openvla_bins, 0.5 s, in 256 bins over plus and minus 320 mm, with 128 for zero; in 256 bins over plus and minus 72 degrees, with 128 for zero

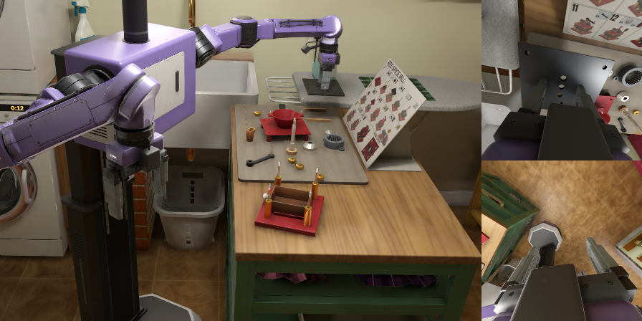R -188 71 985, -5 88 48, -62 35 -70, 94. L 311 -292 2021, -6 88 48, 3 48 -88, 59. Base. Camera 851, 4 -88 -48

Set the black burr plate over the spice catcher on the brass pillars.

128 128 128 128 128 128 255 120 141 91 128 132 130 183 128 128 128
